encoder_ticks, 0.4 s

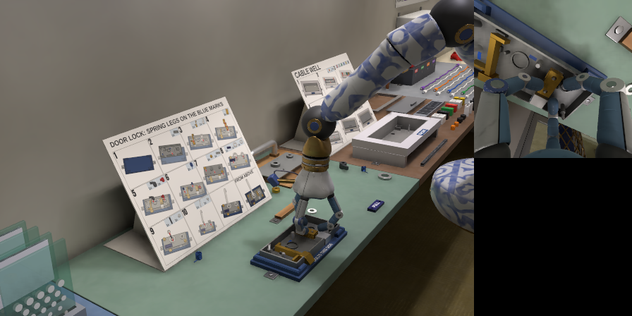R joints -60 49 -34 99 44 42 103, 458 305 847, 2 9 -100, -17 -98 -9, 33, tips 0 -24 132, 22 13 132, -21 12 133. Torso joints 550. Base. Camera 143 1299 1426, 42 -83 -36, -90 -44 -2
1363,2602,1666,3172,2545,2531,3219,33,0,-24,132,22,13,132,-21,12,133,550,0,0,2048

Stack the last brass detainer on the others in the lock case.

1334,2565,1622,3172,2527,2579,3235,34,0,-24,132,23,13,133,-21,12,133,549,0,0,2048
